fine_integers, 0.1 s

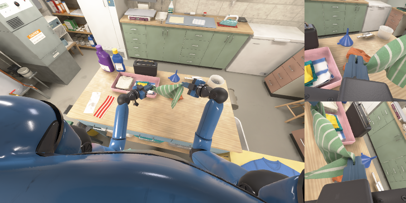R 565 -92 360, 64 58 -50, 70 -18 69, 2. L 559 134 287, 82 -51 -27, -53 -85 0, 3. Base. Camera 97 15 851, 52 11 -85, 21 -98 0
56527,-9204,35959,17868,19521,15185,196,55903,13367,28731,21857,-6262,16560,270,0,0,0

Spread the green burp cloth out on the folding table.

56886,-9563,38016,17366,18960,14755,26,55800,12523,27301,21857,-6270,16552,0,0,9,3
